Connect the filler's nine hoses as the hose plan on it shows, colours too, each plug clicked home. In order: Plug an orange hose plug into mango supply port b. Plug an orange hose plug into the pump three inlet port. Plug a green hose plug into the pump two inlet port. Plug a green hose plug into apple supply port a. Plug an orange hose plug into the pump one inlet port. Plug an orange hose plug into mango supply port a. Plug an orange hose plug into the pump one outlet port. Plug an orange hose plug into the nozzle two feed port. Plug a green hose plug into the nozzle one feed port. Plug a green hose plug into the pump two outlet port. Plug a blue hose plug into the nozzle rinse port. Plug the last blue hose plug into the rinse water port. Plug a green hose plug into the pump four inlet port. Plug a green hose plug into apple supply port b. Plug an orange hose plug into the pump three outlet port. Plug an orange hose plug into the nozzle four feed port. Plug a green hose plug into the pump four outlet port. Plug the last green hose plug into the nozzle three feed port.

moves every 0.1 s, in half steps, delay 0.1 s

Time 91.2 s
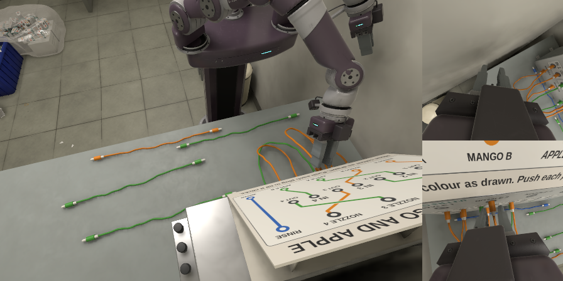C561 R566644310493580440405476478025e524562386 L613623392553582477460500409025e565531455

R452472571497532495500
R434504566497538493500
R423524558499540496500
R420530551499540496500
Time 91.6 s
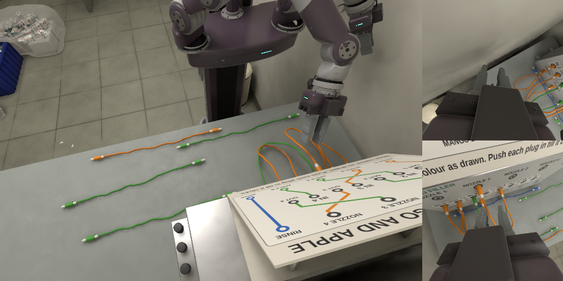C561 R556640323483579441402480501025e521554393 L613623393553582477460500409025e565531454

R418534539497540495500
R416536526497540493500 L496498499500498500500
R413540510497540493500 L491502482500492500500
R411542497499538496500 L485506459500486500500
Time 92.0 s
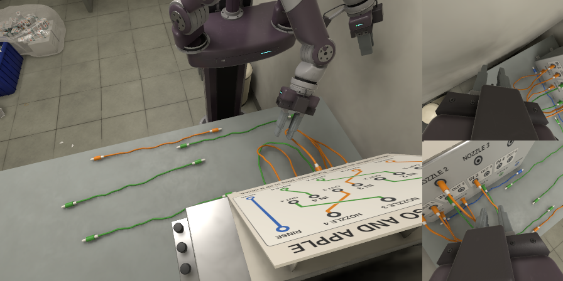C561 R539647330471579445405484528025e518553392 L613623392553582478461500408025e566531453

R411544487499538496500 L479512434500476500500
R414544483497540495500 L474516416498470500500
R414544483497540495500 L469520408498466500500
R413544485497538495500 L467518407498466500500
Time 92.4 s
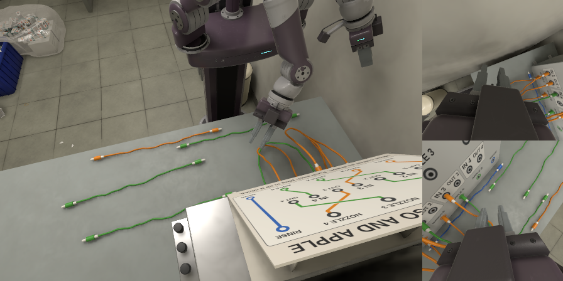C561 R522657327459579454416488554025e515557384 L609626378556582488478500402025e569533432

R413544485495538493500 L467518409498466500500
R415544486495538495500 L468518411498466500500
R418542482497538495500 L468518411498466500500
R421542476497538495500 L469518410498466500500
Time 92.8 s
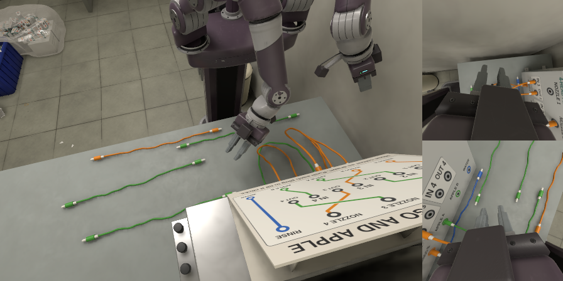C561 R504666323451580464434493575025e510563374 L602630358557582503504501400025e567543409

R424540467495538493500 L472526416498468500500
R427540461495536493500 L475536429498470500500
R434544458497536495500 L485542457498480500500
R446550460497534495500 L494542485498490500500
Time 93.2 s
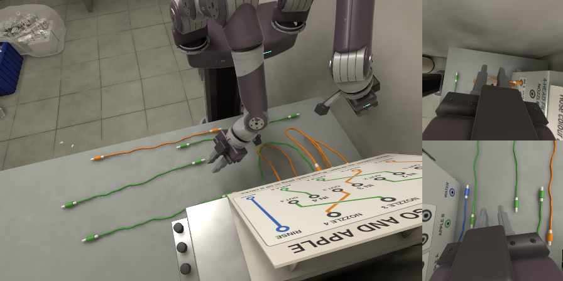C561 R488675316447581476456498590025e503572363 L597636342555582516526501404025e566557392

R468552476496524497500 L502526502
R487546494496512497500 L501508504
R500528502498504500500
hold
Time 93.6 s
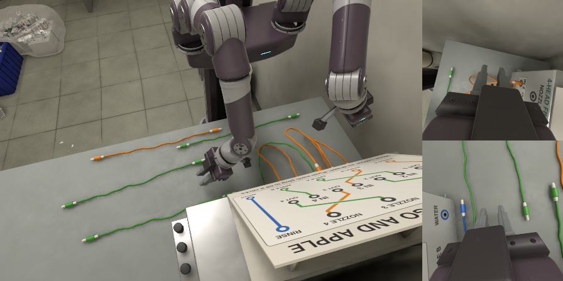C561 R482686312445582484471499596025e501581358 L596641341555582517529500404025e566558390

R502498500498500500500 L502498502
hold
hold
hold
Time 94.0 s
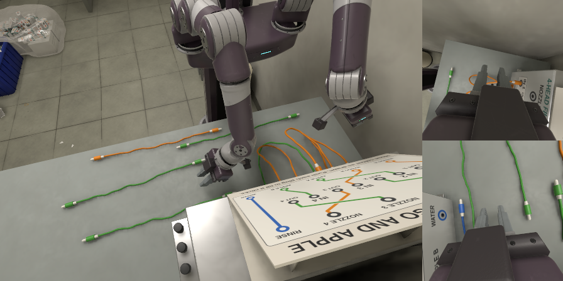C561 R482686311445582483471500596025e501581358 L596641341555582516529500404025e566558390

hold
R502498502
R504498503 L502498502
hold
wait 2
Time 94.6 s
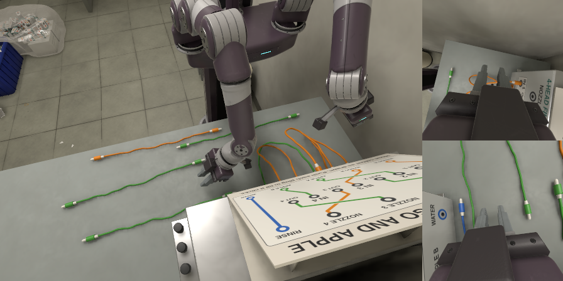C561 R483686311445582483471500596025e501581358 L597641341555582516529500404025e566558390

B500498500
B500491500
B500481500
L494498501 B500471500
B500461500
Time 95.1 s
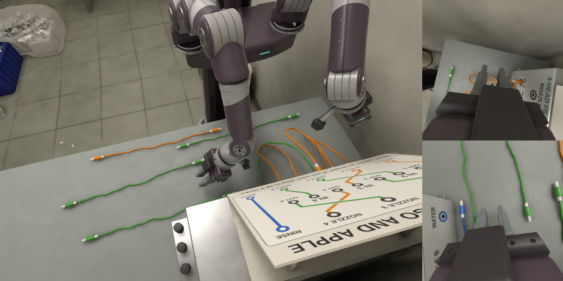C561 R479686310445582483471500596025e494581356 L593641340555582516529500404025e559558389

B500452500
B500445500
B499439500
B499434501
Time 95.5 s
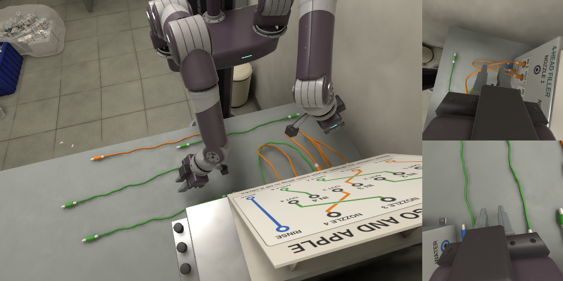C561 R458686305445582483471500596025e473581351 L572641335555582516529500404025e538558383

B500430501
B500429500
B500429500
B500430500
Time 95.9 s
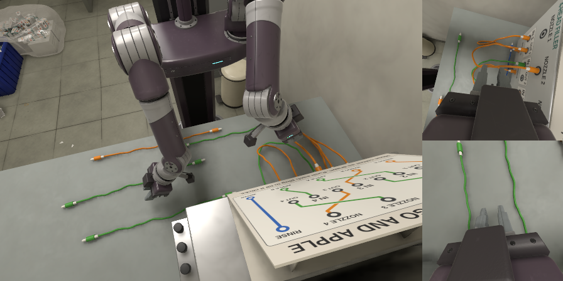C561 R430686298445582483471500596025e445581344 L544641328555582517529500404025e509558376

B500433500
B499437500
B499443500
B500451500
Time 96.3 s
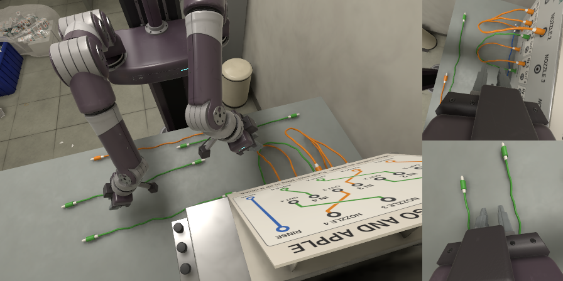C561 R403686291445582483471500596025e419581337 L517641321555582517529500404025e484558370

B500459500
B500468500
B500478500
B500489500
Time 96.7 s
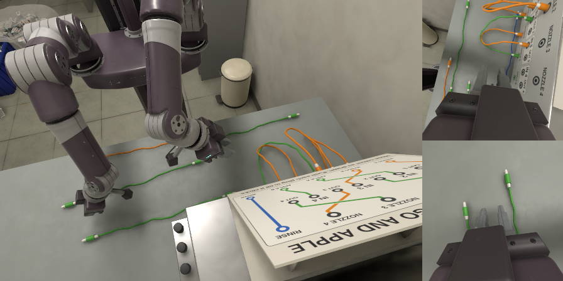C561 R388687287446582483471500596025e406581334 L501641317555582517529500404025e470558366

hold
hold
hold
hold
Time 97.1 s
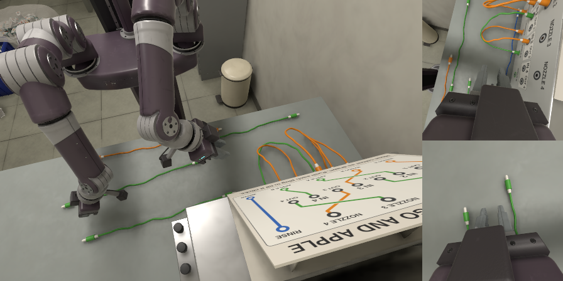C561 R387686287445582483471500596025e405581334 L501641317555582517529500404025e469558366

hold
hold
hold
hold
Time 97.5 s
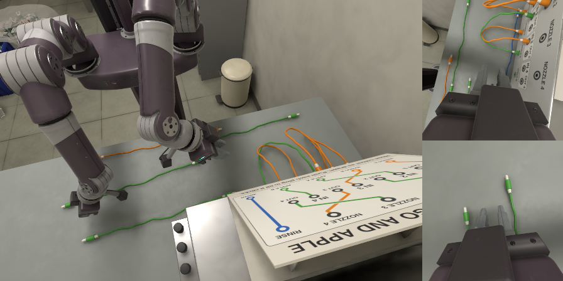C561 R387686287445582483471500596025e405581334 L500641317555582517529500404025e469558366

R507484481 L503524492
R514468456 L507552481
R520454428 L512580467
R522452417 L513596460
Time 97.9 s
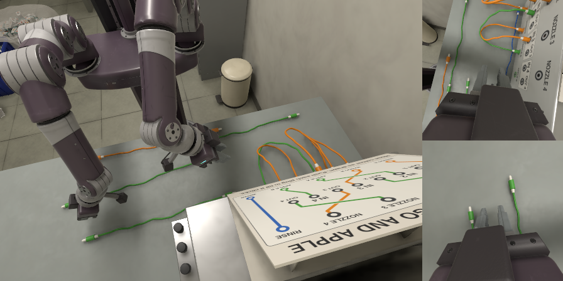C561 R389682281445582483471500596025e405583333 L501648314555582517529500404025e470566360

R520478428 L513606458
R515512450 L513606462
R508540477 L509604471
R503548494 L505598483
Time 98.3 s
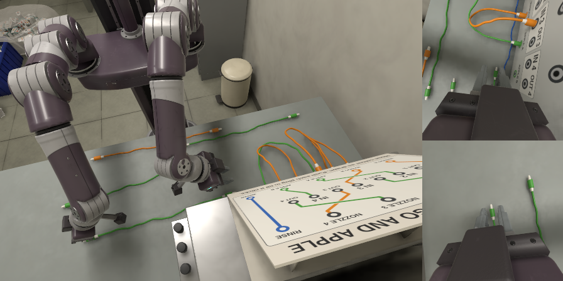C561 R392680267445582484472500596025e405593329 L504670305555582518529501404025e472586351

R500532502 L503582494
L502562500
R499498504 L500534502
hold
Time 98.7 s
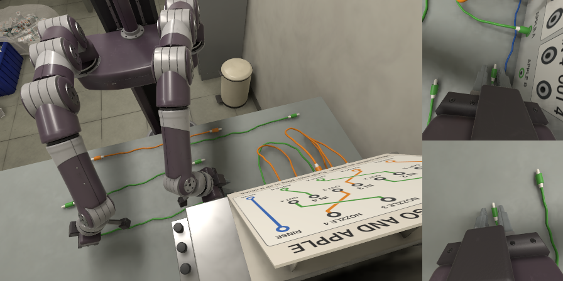C561 R392686267445582484471500596025e406597329 L505686303555582517529501404025e472597348

hold
hold
R502516502 L499516496
R503532505500500502500 L500534490
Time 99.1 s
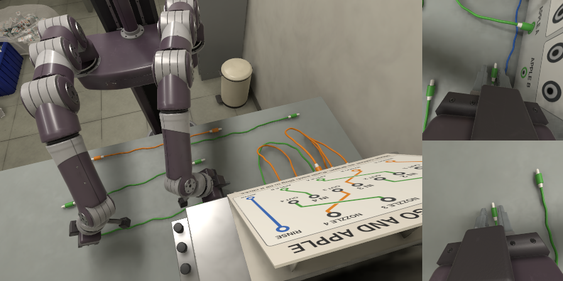C561 R393686267445582483471500596025e406598329 L504686303555582517529500404025e472598348

R503538505 L500540488498502502500
R502532502 L499534492498502502500
R499526504 L498528498
R499522504 L498524502
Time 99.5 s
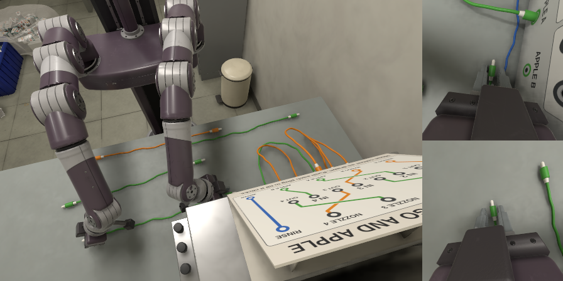C561 R393694267444581484471500596025e407604328 L504694301554582516528500404025e472607347

R499512504 L499514504
R500504502 L499508504500500500503
R500500500500498500500
hold
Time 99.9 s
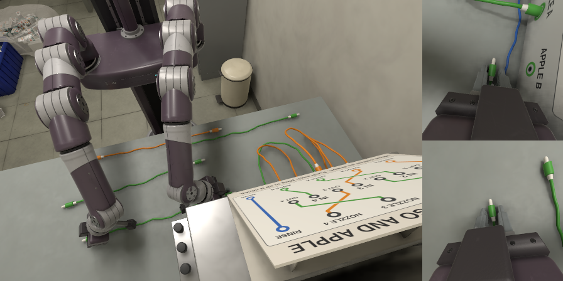C561 R393697268444581483471500596025e407606328 L504696300555582516528500404027e472609347

hold
R500498502500500500475 L499508506500500502472
R500498502
hold
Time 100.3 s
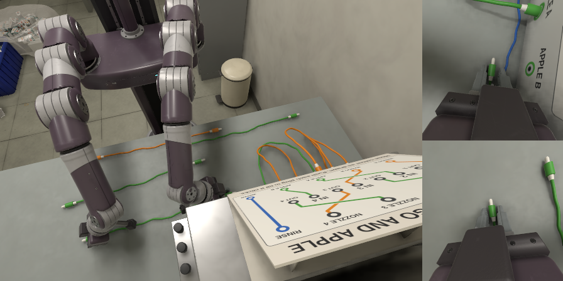C561 R393696268445581483471500596014e407606328 L504696301555582516528500404015e472608347

hold
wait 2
R502494502 L502506502
R502478502498498500500 L502490502500504500500
R506458501498496500500 L500466502502508500500
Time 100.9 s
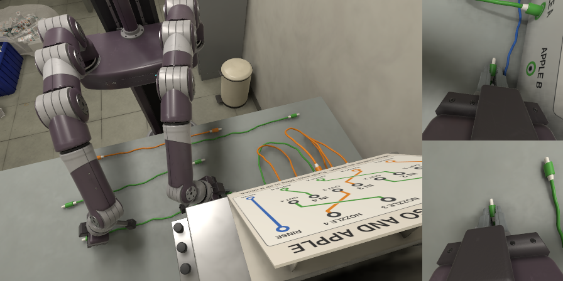C561 R393696268445581483470500596014e407604328 L504696301555582516528500404014e472607347

R511428504498490500500 L500430502505516497500
R520410512498484498500 L499406506507522495500
R533412518499478496500 L506408511509528495500
R545428522499474496500 L514424514511532494500
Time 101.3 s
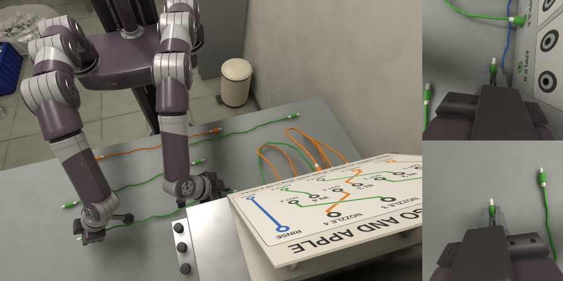C561 R396681268448582476462503592014e408587332 L504682300558581511515502401014e470591350

R551442521499472496500 L520438515513534492500
R555446521499472496500 L522442516513536492500
R559450524499470496500 L521444518511536494500
R562452527499468496500 L521446520511536494500
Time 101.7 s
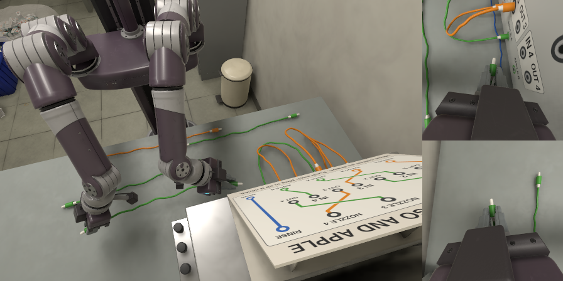C561 R407669272456583465444505583014e410573340 L508669304564577502490511401014e471577355

R570456530499466496500 L525448522511534494500
R578462533497466493500 L526452525511534494500
R585468537497464493500 L530456527511534494500
R589472539497464493500 L530458527512536492500
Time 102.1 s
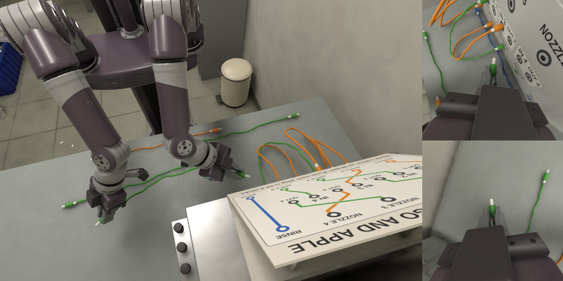C561 R422661279469583454426509566014e414564349 L514659308566574491465519408014e474565362

R591474540497462493500 L530460529512534492500
R593474540497462493500 L530460529511534494500
R592474542497462493500 L530460529511534494500
R592474542499462494500 L530462529511534494500
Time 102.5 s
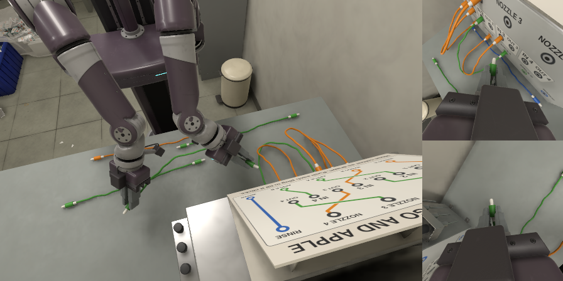C561 R441656287486583446411513544014e418558357 L520651314566572479444528422014e477555371

R592474542497462491500 L530462529511534494500
R590474542497462491500 L528460529511534494500
R590472542497462493500 L526460529511534494500
R588470541497462493500 L526460529511534494500
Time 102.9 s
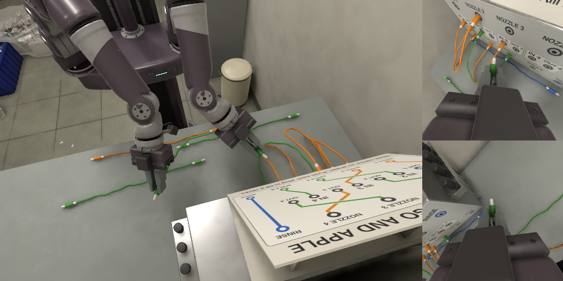C561 R460651295505582443403518518014e421555364 L526643319562572468428536441014e481547381

R583470538497464493500 L524460526509532493500
R577470535497466493500 L522460524509530493500
R573468535497468493500 L520460524509530493500
R569468534497468493500 L518460523509530493500
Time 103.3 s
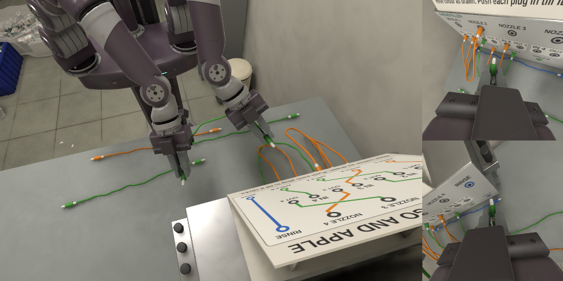C561 R477645303522581445403522493014e423553369 L532635325557571459418543462014e484541392

R558470528499474494500 L515466521509526495500
R541478521499480496500 L511474516507518497500
R522488512 L505486507502510498500
L500494502
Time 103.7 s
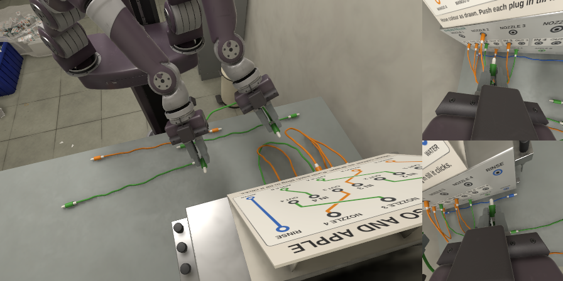C561 R489640308533579449406524477014e424553371 L535629328552572454415547478014e484538398

hold
hold
hold
hold
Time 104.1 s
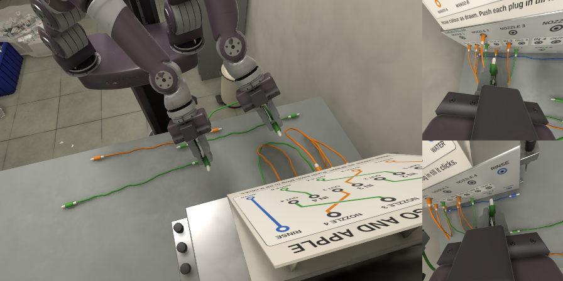C561 R489640309534579449406525477014e424553371 L535629328552572453415547479014e484538398

hold
hold
R494498501 L494498501
hold
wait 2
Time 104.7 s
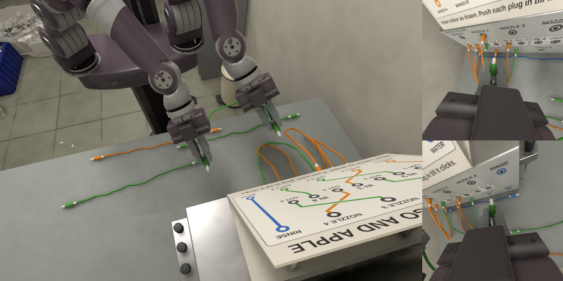C561 R489640308534579449406525477014e424552371 L535629328552572453415547479014e484538398

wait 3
B500501500
B500508500
B500520500
B499533500
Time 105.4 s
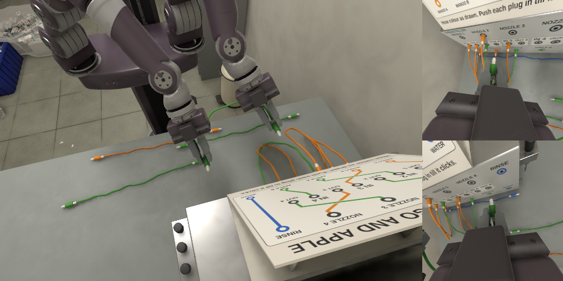C561 R490639309534579449406525477014e427552372 L536629328552572453415548479014e487538399

R509500506 B499543500
B499552500
B499559501
B499563501
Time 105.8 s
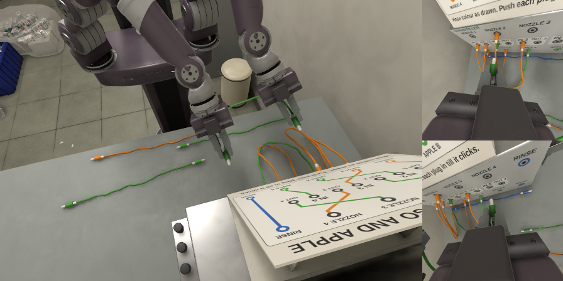C561 R509640314534579449406525476014e447552377 L555629334552572453415547479014e507538405

B499563500
B499560500
B499556500
B499549500
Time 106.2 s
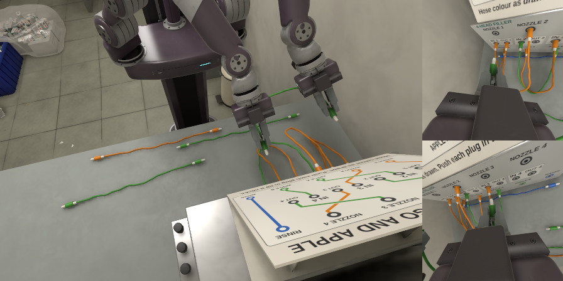C561 R534640321533579449406525476014e471552384 L580629341551572453415547479014e532538412

B499539500
B500527501
B500514501
hold
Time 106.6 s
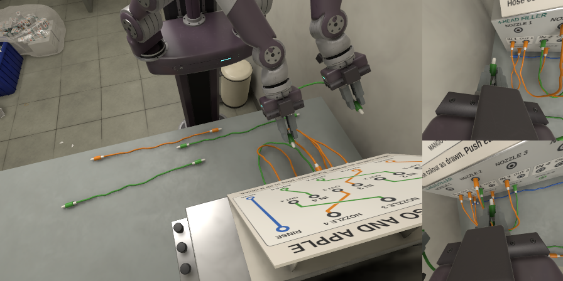C561 R549640325533579449406524476014e483552387 L595630345551572453414547478014e543538415

hold
hold
R501500504500498500500
hold
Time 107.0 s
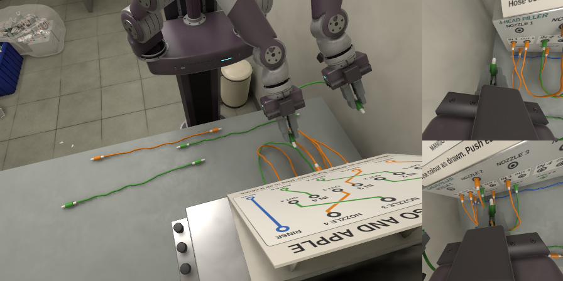C561 R547640325534579449406525476014e483552387 L594629345552572454415548479014e543538415

R502498502
hold
hold
hold
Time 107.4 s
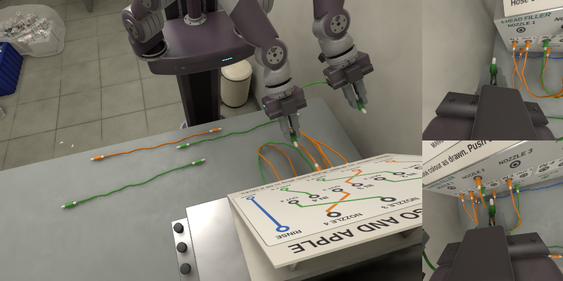C561 R548640325534579449406525475014e483552387 L594629345552572454415547478014e543538415

hold
hold
hold
hold
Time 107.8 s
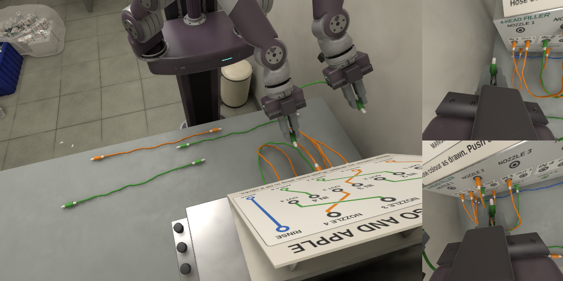C561 R548640325534579449406525476014e483552387 L594629345552572454415547478014e543538415

hold
hold
R500516498 L496498501
R505536495 L494498501
R510564491 L492500499
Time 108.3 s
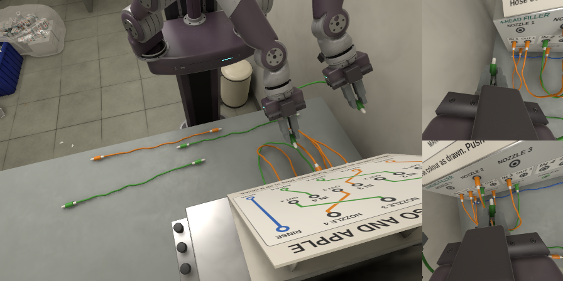C561 R549643324534579449406525476014e485555386 L594629345552572454415547478014e543538415

R514580486500502500500 L490500498
R518582479 L492500499
R519574473
R520566467 L496498501
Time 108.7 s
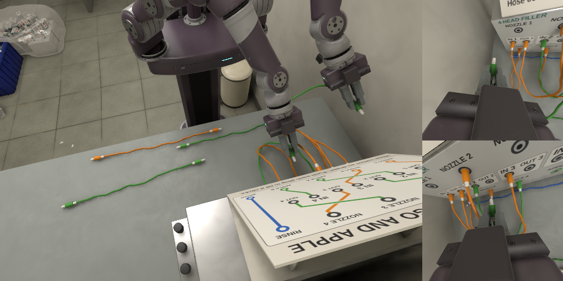C561 R553660320533580449406524477014e492567380 L593630344552572454415547478014e543538414

R522556463
R518536463
R514516466
R508504475
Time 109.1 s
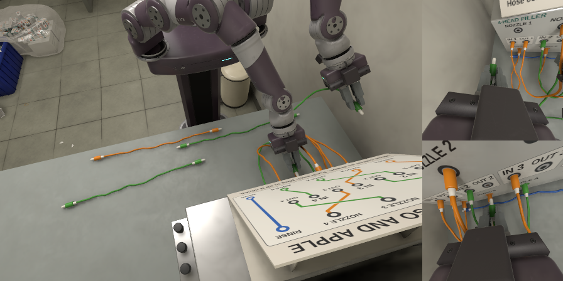C561 R557669313533580449406524477014e496578375 L593630344552572454415547478014e543538414

R502500488
R499498496
R498496500
hold
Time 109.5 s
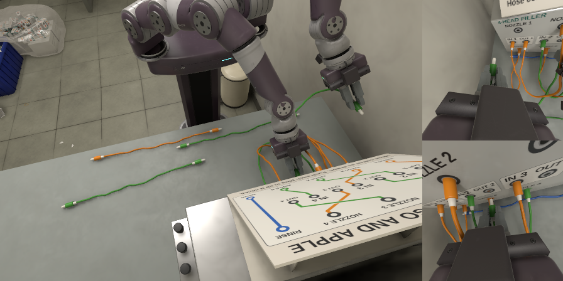C561 R558670311533579449406525476014e496579374 L593630344552572454415547478014e543538415

hold
hold
R502496490500498500500
R504496478502496500500
R504496476502496500500
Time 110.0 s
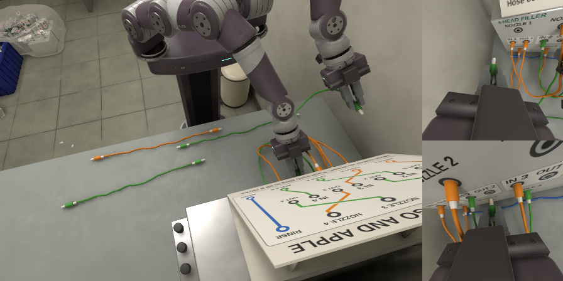C561 R558669309534580450406524476014e496581372 L593630344552572453415547478014e543538414

R503496480
R503496482500498498500
R501498482
R501496480496500499500
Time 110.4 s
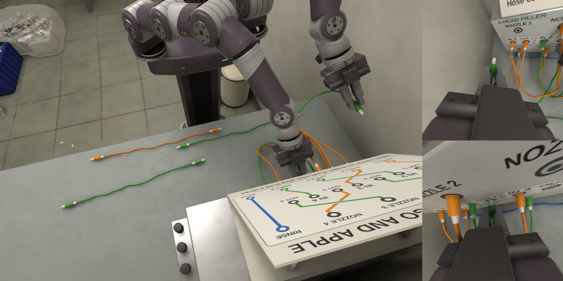C561 R559669305535581452407525474014e495583370 L593630344552572453415547478014e543538415

R504496474494500499500
R504494474
R505494470494500497500
R507492473494502497500
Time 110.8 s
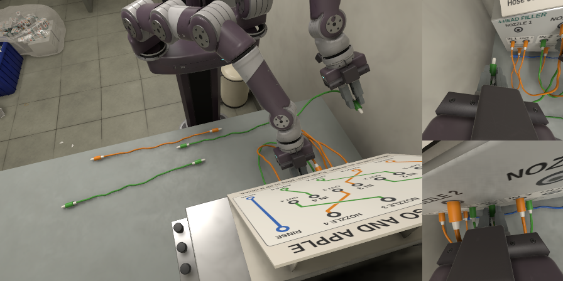C561 R560669303534580451407524474014e496586369 L593629345552572453415547478014e543538414

R503490480498500498500
R503488480500500498500
hold
R502490486496502497500
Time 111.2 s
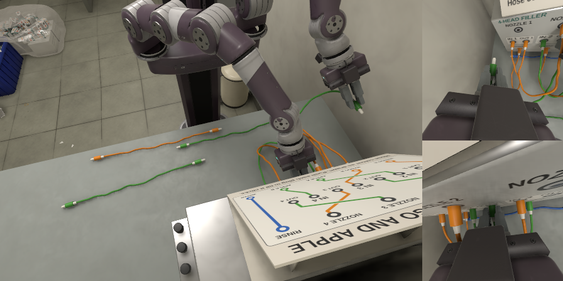C561 R560669303534582454406524474014e495587368 L593629345552572453415547478014e543538414

R501492492
R498494498
R498496502
R497498504
